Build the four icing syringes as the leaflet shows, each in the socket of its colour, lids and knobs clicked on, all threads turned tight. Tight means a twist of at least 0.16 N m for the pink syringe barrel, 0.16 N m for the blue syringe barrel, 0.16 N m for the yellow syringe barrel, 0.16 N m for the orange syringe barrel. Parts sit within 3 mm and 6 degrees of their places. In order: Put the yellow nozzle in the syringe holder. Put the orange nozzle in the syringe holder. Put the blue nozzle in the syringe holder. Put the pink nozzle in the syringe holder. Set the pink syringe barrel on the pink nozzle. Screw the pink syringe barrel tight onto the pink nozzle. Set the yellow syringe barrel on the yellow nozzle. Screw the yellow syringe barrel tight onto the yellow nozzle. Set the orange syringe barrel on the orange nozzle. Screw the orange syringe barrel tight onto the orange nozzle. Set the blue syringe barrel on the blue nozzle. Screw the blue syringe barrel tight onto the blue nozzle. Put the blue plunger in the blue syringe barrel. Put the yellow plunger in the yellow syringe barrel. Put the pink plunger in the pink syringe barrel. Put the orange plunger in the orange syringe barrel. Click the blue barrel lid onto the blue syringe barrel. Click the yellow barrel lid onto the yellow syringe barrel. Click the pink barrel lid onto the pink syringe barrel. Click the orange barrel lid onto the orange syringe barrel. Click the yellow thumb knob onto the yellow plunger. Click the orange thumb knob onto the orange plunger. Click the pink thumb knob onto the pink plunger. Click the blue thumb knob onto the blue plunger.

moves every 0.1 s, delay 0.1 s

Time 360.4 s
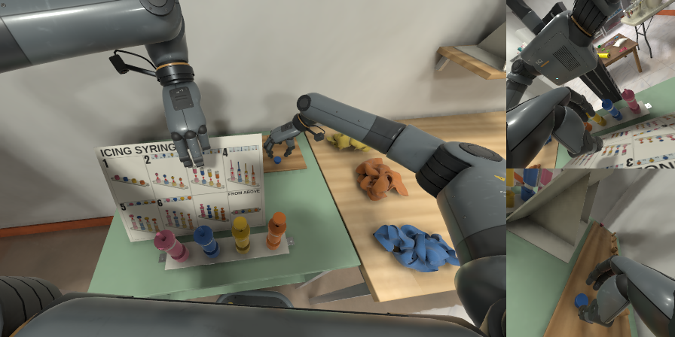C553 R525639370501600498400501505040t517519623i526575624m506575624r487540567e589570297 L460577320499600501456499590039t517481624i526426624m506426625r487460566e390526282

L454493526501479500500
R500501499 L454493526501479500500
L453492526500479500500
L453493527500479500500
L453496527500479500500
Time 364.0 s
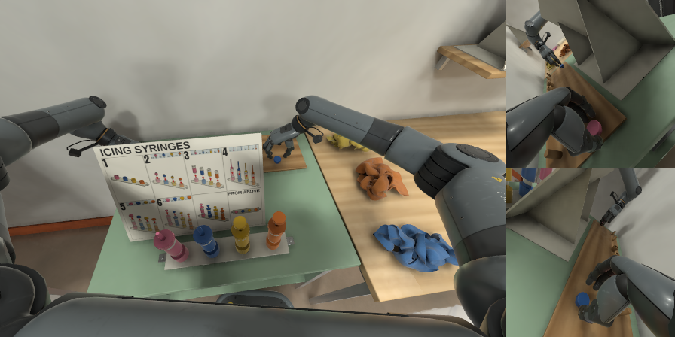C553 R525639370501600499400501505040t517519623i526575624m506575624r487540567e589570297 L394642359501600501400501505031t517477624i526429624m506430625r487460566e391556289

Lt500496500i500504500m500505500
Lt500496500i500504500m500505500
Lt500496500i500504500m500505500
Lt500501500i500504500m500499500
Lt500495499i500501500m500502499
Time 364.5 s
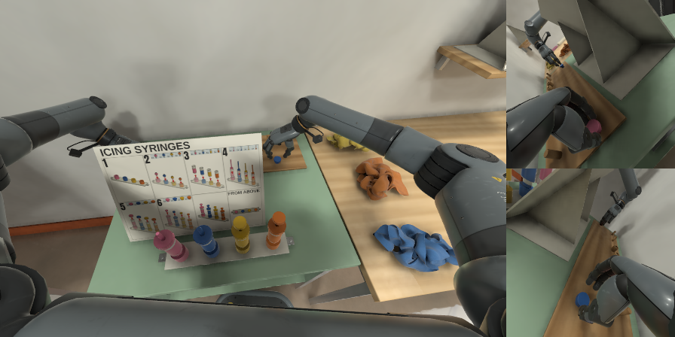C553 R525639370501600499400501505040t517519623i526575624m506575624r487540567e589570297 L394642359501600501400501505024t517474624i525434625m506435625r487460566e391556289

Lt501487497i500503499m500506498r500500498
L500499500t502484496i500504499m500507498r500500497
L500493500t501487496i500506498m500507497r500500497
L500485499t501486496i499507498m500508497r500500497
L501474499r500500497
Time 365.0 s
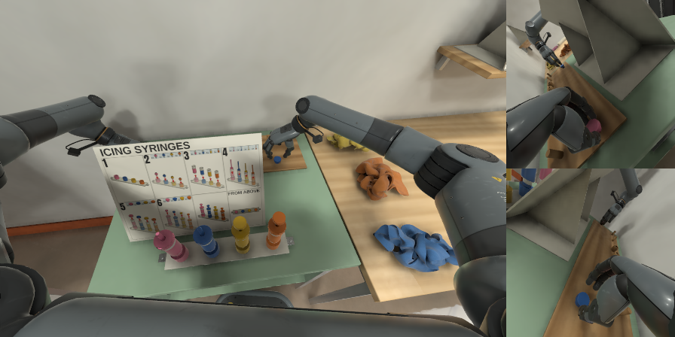C553 R525640370501600498400501505040t517519623i526575624m506575624r487540567e589570297 L394639359501600501400501505021t517472623i525434624m506435625r487460563e390554288

L501462498r500500497
L503450497500499500500e490469484
L504442494r500499497
L506438491499498500500t502484496i499508498m500509497
L508438488499496500500t502483495i499509498m500510497r500499498
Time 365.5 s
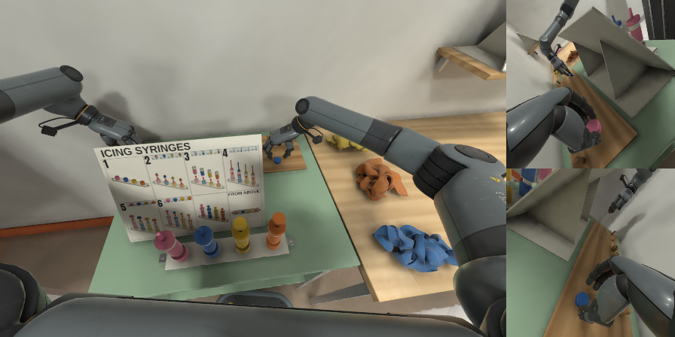C553 R525640370501600498400501505040t517519623i526575624m506575624r487540567e589570297 L396613356501600501400501503021t517472623i525434624m506435625r487459558e383540278

L511439484500495500500t502481494i499510497m500510496r500499498
L515442479500494499500m500510496
L519446473499492499500r500499499
L522451467499490500500
L525457463499489500500
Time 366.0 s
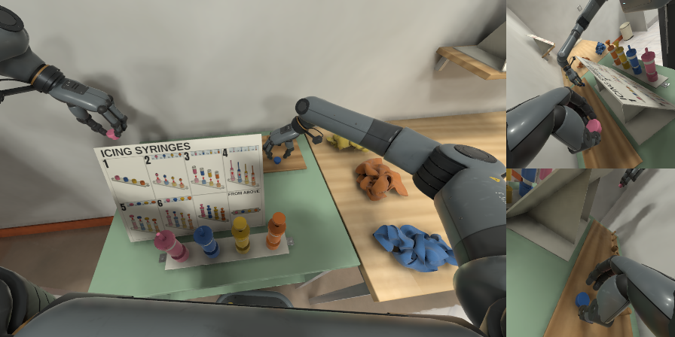C553 R525640370501600498400501505040t517519623i526575624m506575624r487540567e589570297 L404582343500600501401500489020t517472623i525434624m506436625r486457556e378529257

L527463461499489499500
L525472464500489499500
L521482470500491499500e500501464
L515495479499494499500
L509504489499497499500
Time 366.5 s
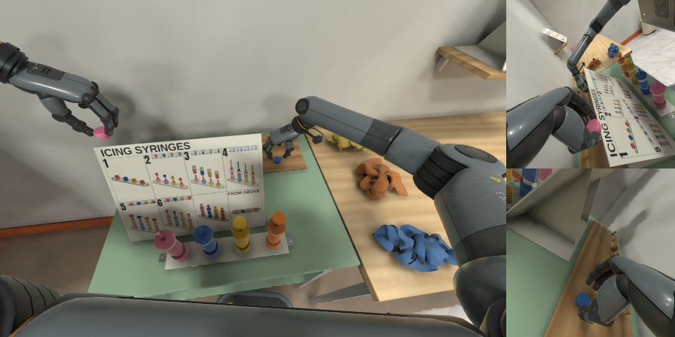C553 R525640370501600499400501505040t517519623i526575624m506575624r487540567e589570297 L417570325500600501404500472020t517472623i525434624m506436625r486457556e377526236

L503506496499498499500
L501503499
hold
hold
R501503500
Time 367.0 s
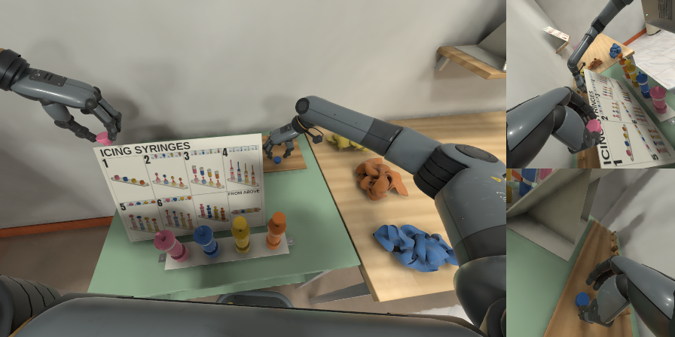C553 R525640370501600499400501505040t517519623i526575624m506575624r487540567e589570297 L417571324501600500404500470020t517472623i525434624m506436625r486457556e377526235

R501506501
R500509501
R500510500
R500508500
R500506500t500503500i500498500m500498500
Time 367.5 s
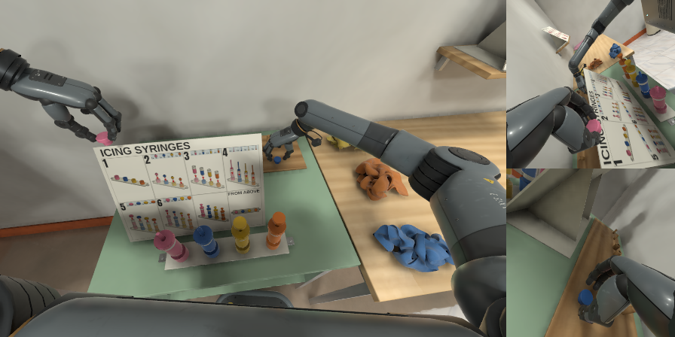C553 R525644370501600498400501505040t517519623i526575624m506575624r487540567e587572297 L417571324501600500404501470020t517472623i525434624m506436625r486457556e377526235

R500504499t500505500i500496500m500496500
R500503499
R500501500t500504500i500496500m500496500
Rt500503500i500496500m500496500
Rt500503500i500496500
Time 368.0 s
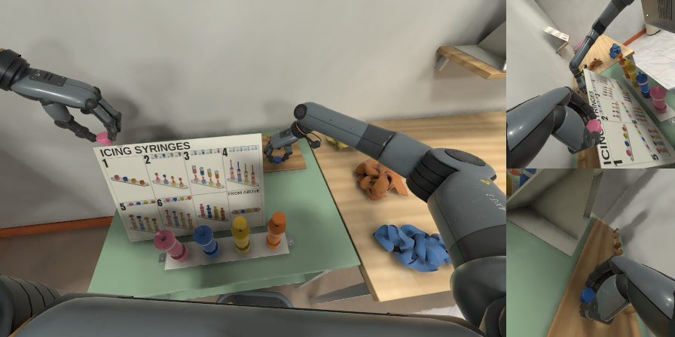C553 R525645370501600499400501505028t517525623i526569624m506569624r487540567e587573297 L417571324501600500404501470020t517472623i525434624m506436625r486457556e377526235

Rt500503500i500496500m500496500
Rt500503500i500496500
Rt500498500i500501500m500496500
Rt500503500i500499500m500499500
R501499500t501512498i500496499m500497499r500501498
R501494500t501515496i500494498m500496498r500500497
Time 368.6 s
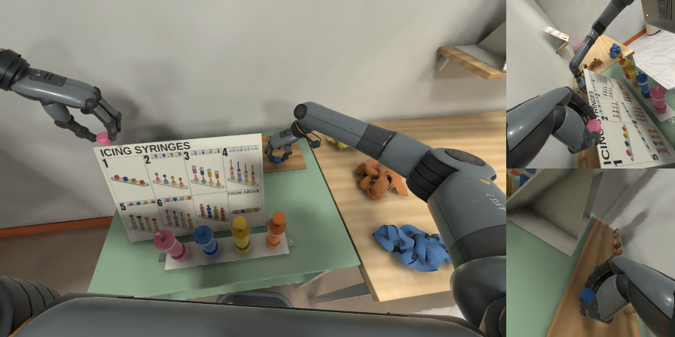C553 R525645370501600499400501505023t517527624i525566625m506566624r487540566e587573297 L417571324501600500404501470020t517472623i525434624m506436625r486457556e377526235

R501488499t501511497m500496498r500500497
R505479494500502500500t501511497i499494499m500495498r500500497
R512471489500503500500r500500497e524482491
R519464482500505500500t501513497i499492499m500493498r500500497e533477484
R523460477499507500500t501515496i499491498m500492498r500500497e538475476
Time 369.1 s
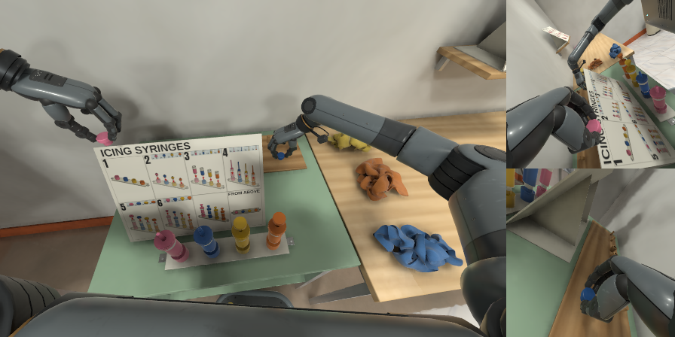C553 R530633365501600499400502510022t517528623i525566625m506566624r487540561e598565292 L417571324501600500404501470020t517472623i525434624m506436625r486457556e377526234

R527457474499508500500t502517495i499490497m500491497e537474473
R529456472499508500500t502518495r500501497e537472466
R529457471499509500500e532471465
R529457471499509501500
R529458472499508501500r500501499
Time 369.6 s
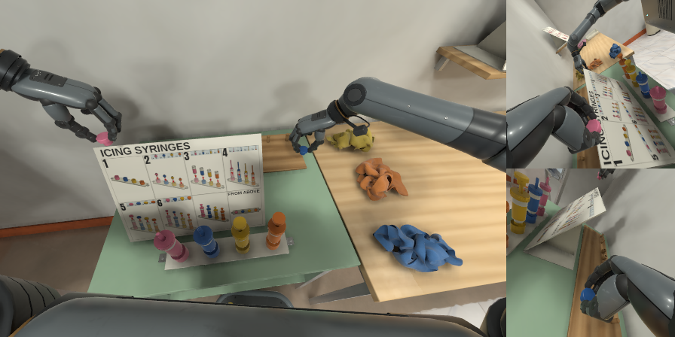C553 R545609350501600499403501526021t517528623i525565625m506565624r487541557e616550274 L417571324501600500404501470020t517472623i525434624m506436625r486457556e377526235

R528460473499508500500
R525465477499507500500
R520471481499506500500
R514479487499504500500
R509487492499503500500
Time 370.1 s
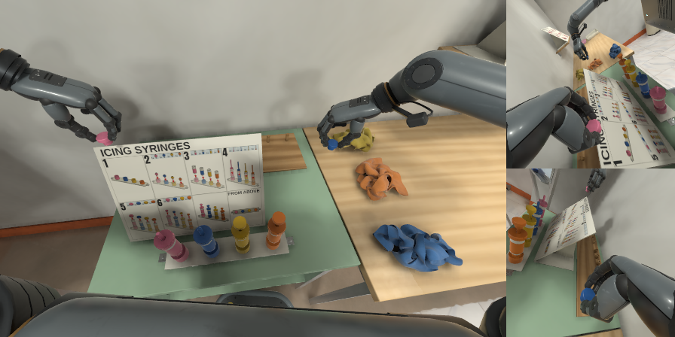C553 R557592339501600499407501538021t517528623i525565625m506565624r487542557e623538256 L417571324501600500404501470020t517472623i525434624m506436625r486457556e377526235

R505494496
hold
hold
hold
B497500502
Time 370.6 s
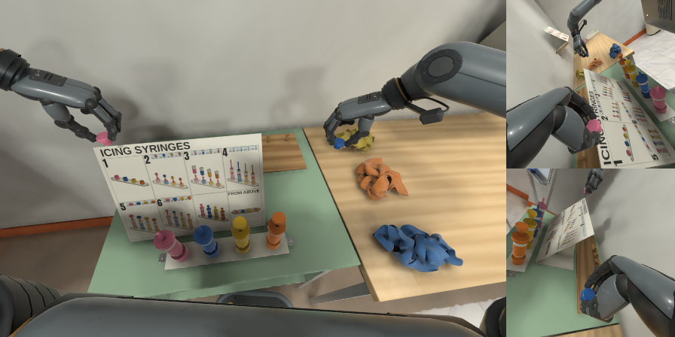C553 R558590338501600498408501539021t517528623i525565625m506565624r487542557e623537254 L417571324501600500404501470020t517472623i525434624m506436625r486457556e377526235

B487500506
B472500513
B459499520
B450499525
L498498494 B443499528
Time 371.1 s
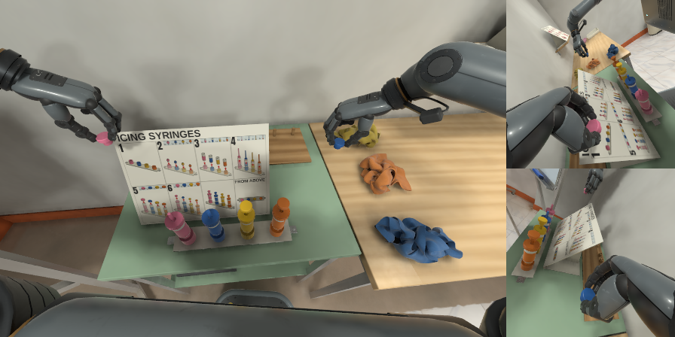C553 R558590338500600497408501539021t517528623i525565625m506565624r487542557e623537254 L417571324501600500404500470020t517472623i525434624m506436625r486457556e377526234

B441499528
R500501501 B443498528
B448499526
R500500501 B457499520
L501500502 B469500513
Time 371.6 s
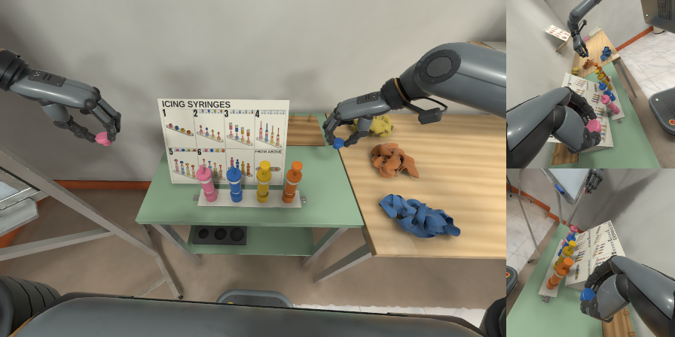C553 R558590338501600498408501539021t517528623i525565625m506565624r487542557e624537256 L417571324501600500404501470020t517472623i525434624m506436625r486457556e377526235

R502501503 B483500507
hold
hold
R500502503
hold
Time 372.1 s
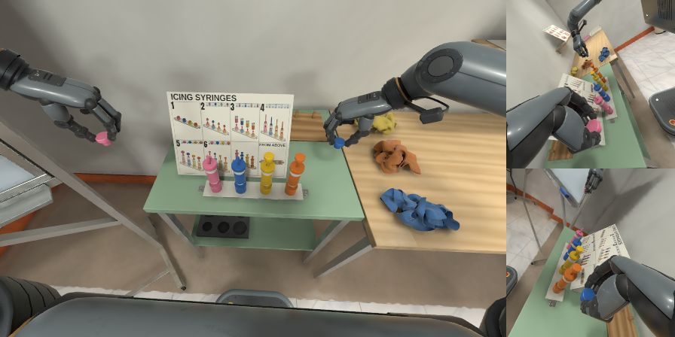C553 R558590338501600497408501539021t517528623i525565625m506565624r487542557e623537254 L417571324501600500404500470020t517472623i525434624m506436625r486457556e377526233

hold
R500499498
hold
hold
hold
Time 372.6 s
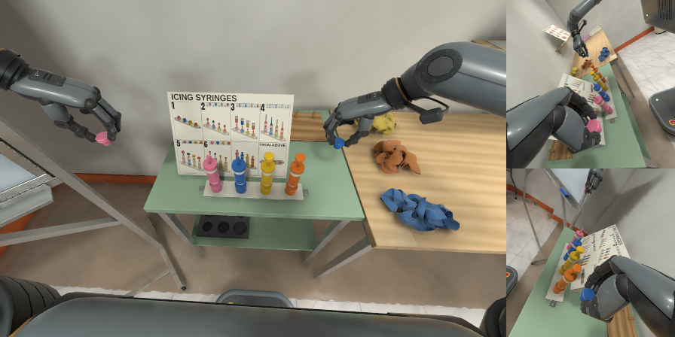C553 R558590338501600498408501539021t517528623i525565625m506565624r487542557e623537254 L417571324501600500404500470020t517472623i525434624m506436625r486457556e377526234

hold
L505501500
L512503503
Rt503518495r500501500 L521507507
L530509510
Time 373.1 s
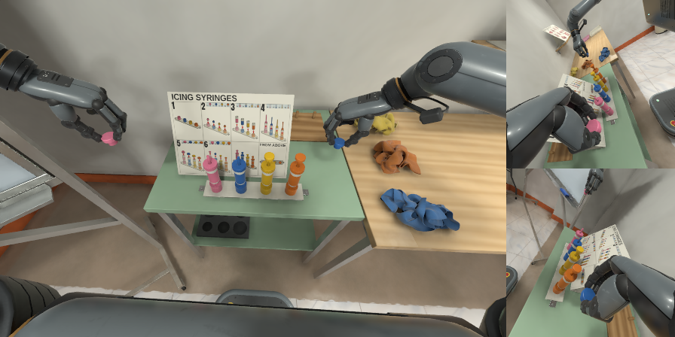C553 R558590338501600498408501539021t517528623i525565625m506565624r486542557e623537255 L422573326501600500404500470020t517472623i525434624m506436625r486457556e377526237

L540512512
L548515514
L552516516
L553517517
L552519516t503481495m500510496
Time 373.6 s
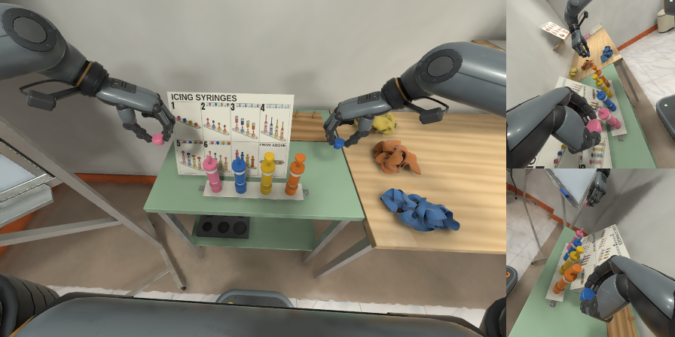C553 R558590338501600498408501539021t517528623i525566625m506565624r486543557e623537255 L450582334500600499404499470020t517472623i525434624m506436625r486457556e378527255

L548520514
L539520511
L528519508e509503525
L516517505
L506513502
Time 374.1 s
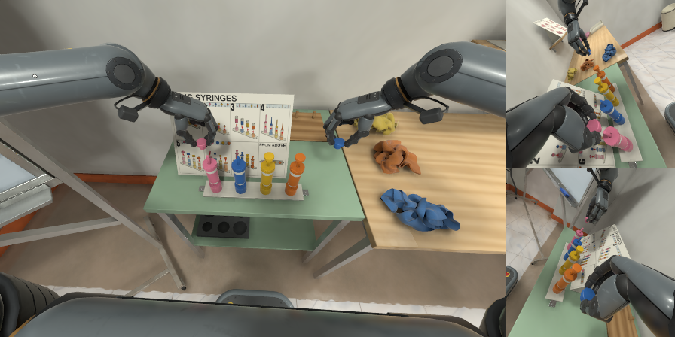C553 R558590338501600498408501539021t517528623i525566625m506565624r486543557e623537255 L466591339500600499405500470020t517472624i525434624m506436625r486457556e382529271

L501509500t502484495i499508498m500509496
L500505499t502487496i500507498m500507497
hold
hold
L500500500t501486497
hold
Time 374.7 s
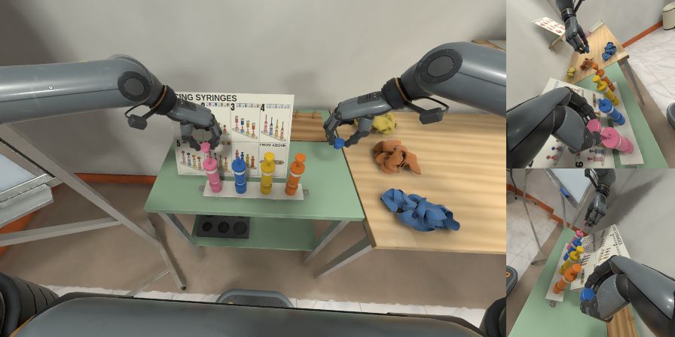C553 R558590338501600498408501539021t517528623i525566625m506565624r486543557e623537255 L466594339500600500405500470021t518473624i525434624m506436624r486457556e382530272

L499501500
L498504501
L498507501500500499500
L499510500
L499511500
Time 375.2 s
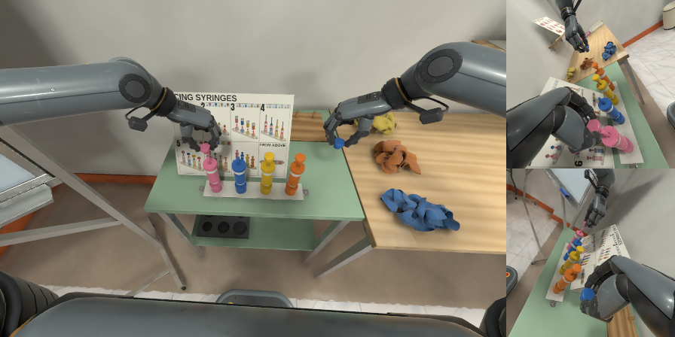C553 R558590338501600498408501539021t517528623i525566625m506565624r486543557e623537255 L466596340501600500405501470021t518473624i525434624m506436624r486457556e382531272

L500509500
L500506500
L500504500
hold
hold
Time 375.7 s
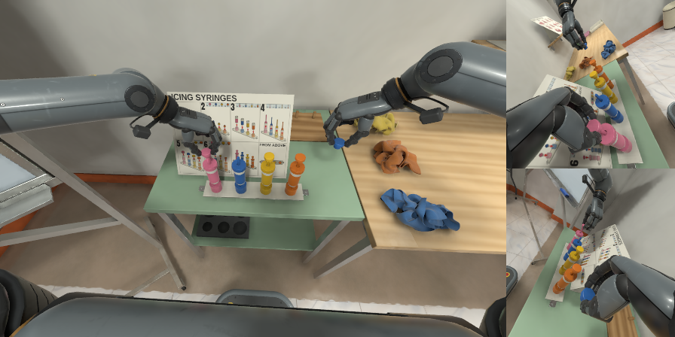C553 R558590338501600498408501539021t517528623i525566625m506565624r486543557e623537255 L466600340501600500405501470021t518473624i525434624m506436624r486457556e382532272

Lt500486496i500506499
hold
hold
L500503500t501480494i499510497m500510496
L500506500t502478493i499511497m500511496
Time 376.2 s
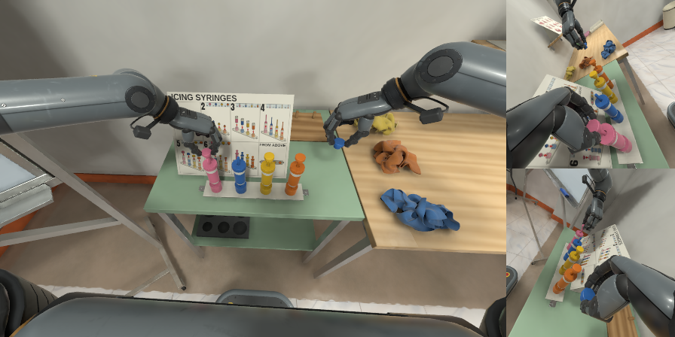C553 R558590338501600498408501539021t517528623i525566625m506565624r486543557e623537255 L466600340501600500405501470021t517472624i525434625m506436624r486457556e382532272

L500508500t502476492i499512496m500512495
L500508500
L500510499t503475492m500513495
L499512499499500500500t504472490i499513496m500514495
Lt504469488i499515495m500515494
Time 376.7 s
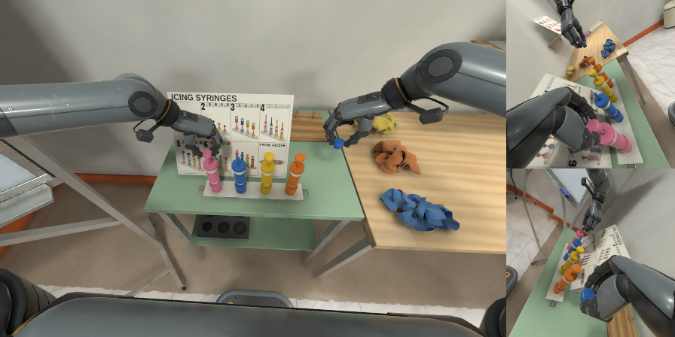C553 R558590338501600498408501539021t517528623i525566625m506565624r486543557e623537255 L466602340501600501405501470020t516472624i525435624m506436624r486457556e382533274

L499511500t504468487m500516493
hold
hold
R494500502 L499505499t503475492i499512497m500512496
R487500502t501517495m500491496 L499500499t501491498i500504499m500504499
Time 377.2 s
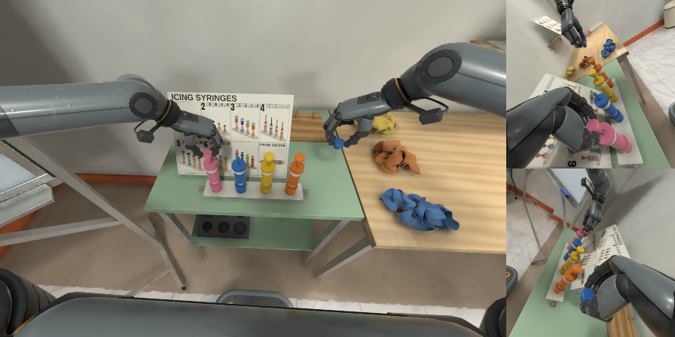C553 R556590338500600498408501539021t517528623i525565625m506565624r486543557e623537256 L466602340501600500405501470020t516472623i525434624m506436625r486457556e382533273

R477500502 L499499500t500501500i500499500m500499500
R467499501 L499499500t500501500i500499500
R456498499 L499495500t500501500i500498500m500499500
R448497499 L499489500t500501500i500498500m500498500
R442498499 L493481501t500505500i500495500m500494500r500501502
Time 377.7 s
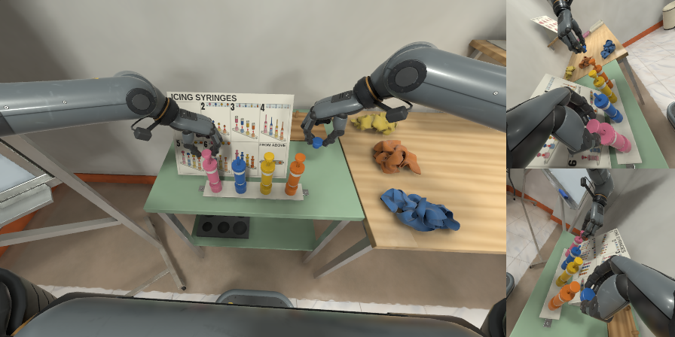C553 R537589338501600497408502539021t517528623i525565625m506565624r486543557e620541266 L465599339501600499405501470025t516474624i525432624m506433625r486457556e382532272

R440498500e479507539 L486477503t501505500r500501505
R440499500e475505539 L478478504500500501500t501503500i500498500r500502506
R440499500e470505539 L473482504r500502506
R442501499 L477487503r500501505
R446503499 L484492503
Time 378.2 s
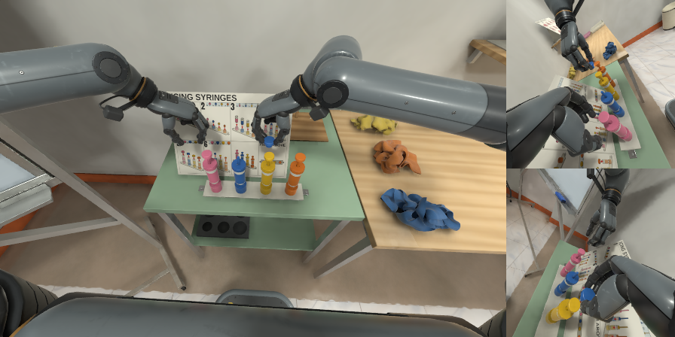C553 R505589338502600498408503539021t517528623i525565625m506565624r486543557e605545288 L455588341501600500405500470034t517478624i526428624m506428625r487460564e380529266

R455507500 L493496501r500500502e500495497
R467510500
R482511500 L501500500
R493511500
R499509501
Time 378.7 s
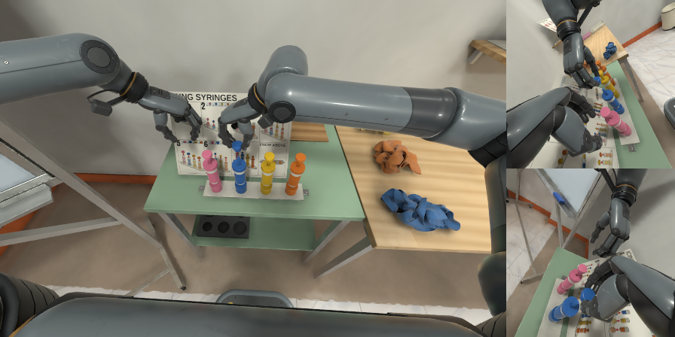C553 R490594338502600498408502539021t517528623i525565625m506565624r486543557e594548297 L453588341500600499405500470034t517479624i526428624m506428625r487460566e380528265

R500505500501500500500
R500502500
hold
hold
hold
R501504501499500501500
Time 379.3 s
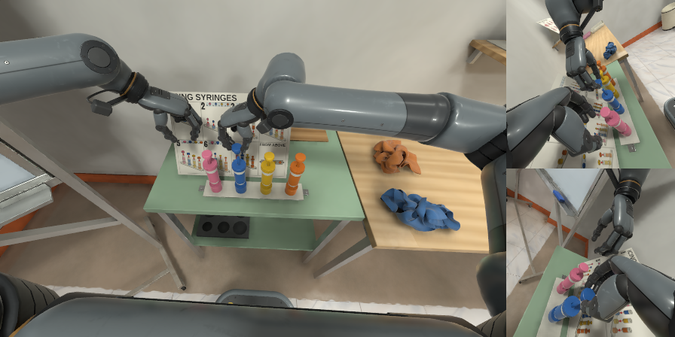C553 R489595339502600499408502539021t517528623i525565625m506565624r486543557e594549297 L453588342500600499405500470034t517479624i526428624m506428625r487460566e380528265

R502509502499500502500
R501512501499500502500
R501512500
R500510500
R500507500
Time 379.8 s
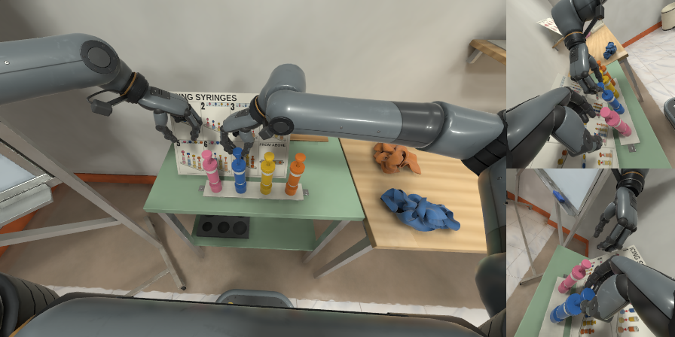C553 R490601339500600498408501539021t517528623i525565625m506565624r486543557e595552296 L453588341500600499405500470034t517479624i526428624m506428625r487460566e380528265

R500504500
hold
hold
R500500500
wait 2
R500503500t503526491i499487496m500488495
R500506500t504529489i499485495m500486494
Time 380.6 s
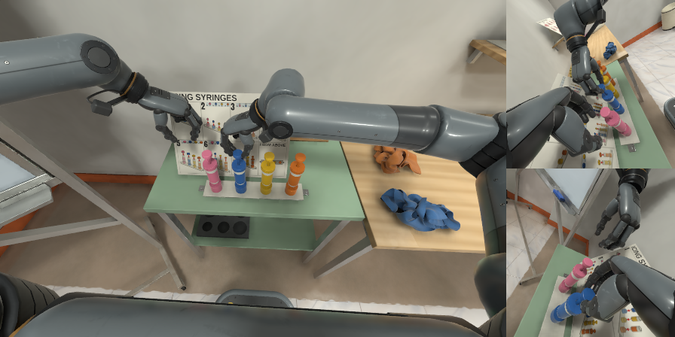C553 R490603339500600498408501539021t517528623i525565625m506565624r486543557e595553296 L453588342500600499405500470034t517479624i526428624m506428625r487460566e380528265

R500508500t504531488i499483494m500485493
R500508499
R501511499
R501513500
hold
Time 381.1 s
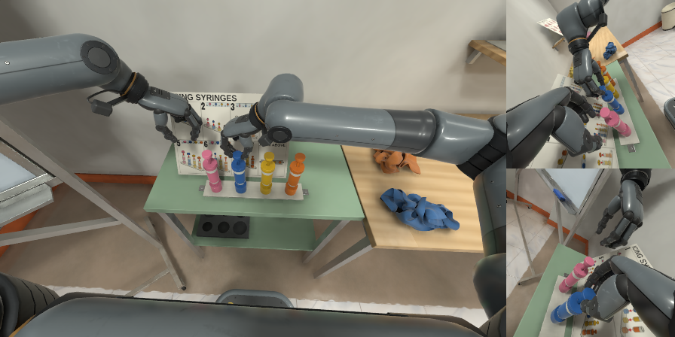C553 R489604340499600499408499539020t517529623i525565624m506564623r486543557e595555297 L453588342500600500405500470034t517479624i526428624m506428625r487460566e380529266

hold
R501506500t502524492i499488496m500489496
R501501500t501508498i500496499m500496499
R501500500t500499500i500501500m500501500
R500500500t500499500i500501500
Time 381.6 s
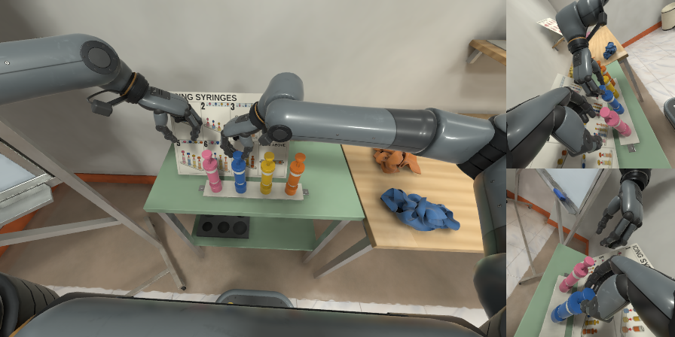C553 R490604339500600498408501539024t517526623i525567625m506566624r486543557e595554296 L453588341500600499405500470034t517479624i526428624m506428625r487460566e380528265

R500495500t500499500i500502500m500502500
R502488500t500498500i500502500m500502500e502490499
R510483500t500495500i500505500m500505500r500499501
R520481499m500505500r500499505
R535484498t500497500m500503500r500497507
